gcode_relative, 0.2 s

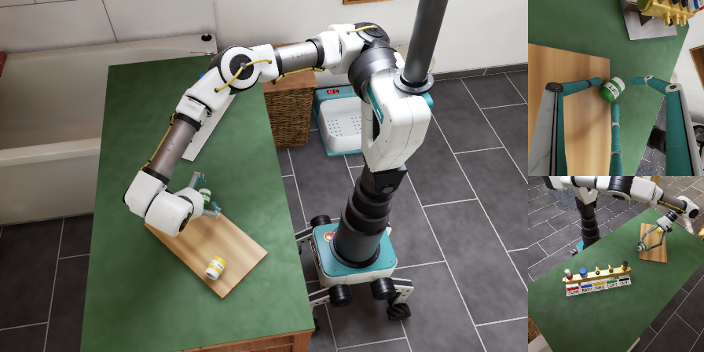R 535 18 910, -17 -63 -75, -94 -13 33, 62, tips 0 -37 200, 32 19 200, -33 18 200. Base. Camera 446 681 1891, -8 -58 -81, -99 15 -1

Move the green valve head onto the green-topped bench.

G91 G1 X0.1 Y0.6 Z-6.3 A0.0 B0.0 C0.0 S61.6
